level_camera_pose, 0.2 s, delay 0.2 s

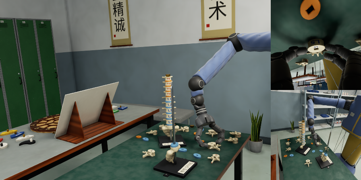R 385 575 1290, 19 88 -43, 97 -10 22, 51, tips 0 -37 161, 15 36 162, -15 36 162. Base. Camera 596, -1 18 98, 100 7 0
R596644573519588457597490522051t500500500i500500500m500500500 B500500500

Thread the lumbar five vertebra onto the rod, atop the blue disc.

R596644573519588457597490522042t500505498i500495498m500496498
